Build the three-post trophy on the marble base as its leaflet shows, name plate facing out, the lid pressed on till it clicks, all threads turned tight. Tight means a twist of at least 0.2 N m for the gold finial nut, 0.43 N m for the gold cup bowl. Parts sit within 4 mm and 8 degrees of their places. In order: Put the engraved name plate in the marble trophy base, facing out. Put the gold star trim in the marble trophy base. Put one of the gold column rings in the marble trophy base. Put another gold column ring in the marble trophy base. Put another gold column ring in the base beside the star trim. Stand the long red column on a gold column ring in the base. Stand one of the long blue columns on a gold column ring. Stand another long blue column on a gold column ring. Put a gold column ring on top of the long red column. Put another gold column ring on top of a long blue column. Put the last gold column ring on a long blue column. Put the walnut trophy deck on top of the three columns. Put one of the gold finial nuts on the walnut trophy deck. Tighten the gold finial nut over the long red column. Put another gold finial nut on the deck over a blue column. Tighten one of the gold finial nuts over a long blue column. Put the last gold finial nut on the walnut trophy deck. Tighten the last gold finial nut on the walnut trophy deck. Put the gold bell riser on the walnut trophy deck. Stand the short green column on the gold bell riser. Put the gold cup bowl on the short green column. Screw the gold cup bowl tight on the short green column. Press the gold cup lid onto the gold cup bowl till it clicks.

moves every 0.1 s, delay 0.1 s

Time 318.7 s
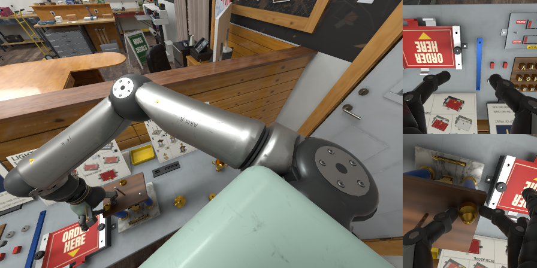C549 R406647286500600500441500419029t500474645i523578645m500521647r477578645e467539311 L331631242500600500406500466055t500537644i523398629m500464647r477397629e368538182

R503499499499445500500t500501500i500514492r500515491e499503499
R503499501500445500500i500514492r500519488e500504501
R503499501500445501500i500512492r500515490e499503499
R502499500499444501500i500509493r500510492e499500498
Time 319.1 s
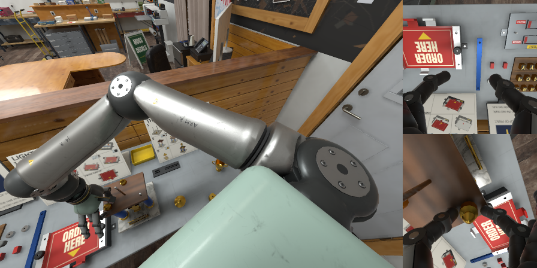C549 R407647286500600500521500402031t500475645i523592637m500523647r477596634e467540313 L331631242500600500406500466055t500537645i523398629m500464647r477397629e368538182

R502499500500445500500i500508494r500506495e499500498
R502499499500444500500e498502497
R502499499500445501500e498502497
R502499500500449501500i500503498r500501499
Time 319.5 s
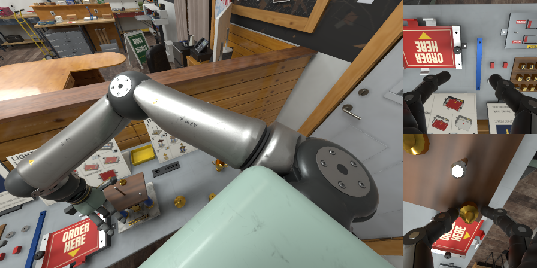C549 R407647286501600500582499442031t500475645i523600631m500523647r477602630e467540312 L331631242500600500406500466055t500537645i523398629m500464647r477397629e368538182

R502499501500468500500e499498497
R502499500500489500500
hold
hold
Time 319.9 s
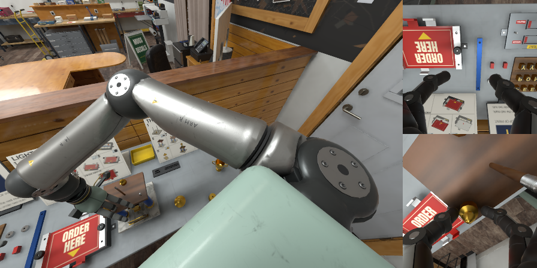C549 R407647286501600500597499477031t500475645i523603629m500523647r477602629e467539312 L331631242500600500406500466055t500537645i523398629m500464647r477397629e368538182

Rt500502500m500498500
Rt500505500m500495500
Rm500495500
Rt500505500m500495500
Rt500499500m500498500
Rt500504499i500499501m500493498r500499501
Rt500508497i500496504m500487495r500497503
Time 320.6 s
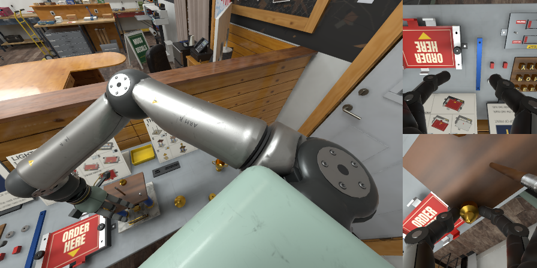C549 R407647286501600500597499477024t500477645i523602629m500519647r477602629e467539312 L331631242500600500406500466055t500537644i523398629m500464647r477397629e368538182

Rt500512495i500494505m500483493r500494505
R502499500500503500500t500512496i500493505m500485494r500494505
R501499501500524500500t500512496i500494505m500484494r500494505
R501498501500546500500i500493505r500494505
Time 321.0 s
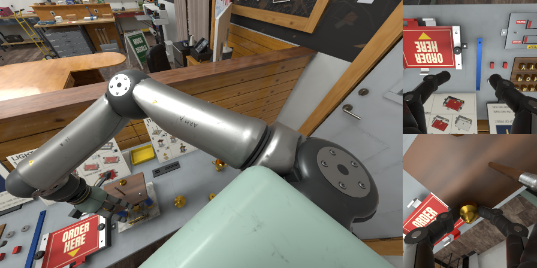C549 R407647286501600500596499470022t500479645i523596635m500518646r477597634e467539312 L331631242500600500406500466055t500537645i523398629m500464647r477397629e368538182

R502498500500555500500i500493504r500493505
R502499500500556500500i500493504r500493504
R502498500501557500500i500493504r500493504e500515503
R502498500501557500500i500493504r500493504
